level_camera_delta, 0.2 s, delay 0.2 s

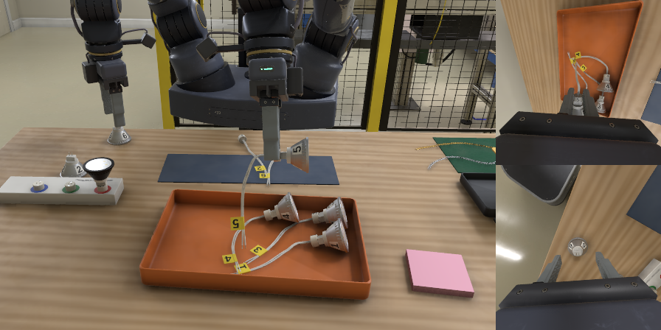R -276 388 922, 0 100 0, 49 0 -87, 66. L 35 306 597, 3 90 -43, 12 43 90, 16. Camera 450, 0 48 88, 100 0 0

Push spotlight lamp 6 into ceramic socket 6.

R500541502 L494582482500501500484
